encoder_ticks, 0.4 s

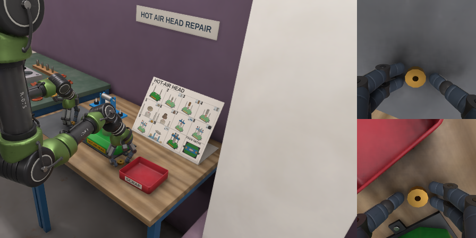R joints -19 -7 100 -30 -67 -128, 463 -143 17, 0 0 -100, -89 46 0, 34, tips 0 -26 145, 12 25 147, -12 26 147. L joints 1 -4 98 -18 -58 -151, 504 259 20, 0 0 -100, 90 43 0, 34, tips 0 26 145, 12 -24 146, -12 -25 147. Torso joints 672. Base. Camera -155 -822 706, 73 50 -46, 60 -79 10
1833,1972,3190,1705,1287,588,34,0,-26,145,12,25,147,-12,26,147,2063,2008,3159,1843,1388,327,34,0,26,145,12,-24,146,-12,-25,147,672,0,0,2048

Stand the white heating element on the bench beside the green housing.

1834,1970,3219,1711,1264,572,36,0,-27,145,12,27,147,-12,27,147,2063,2007,3183,1847,1366,319,36,0,27,145,12,-25,146,-12,-27,147,672,0,0,2048
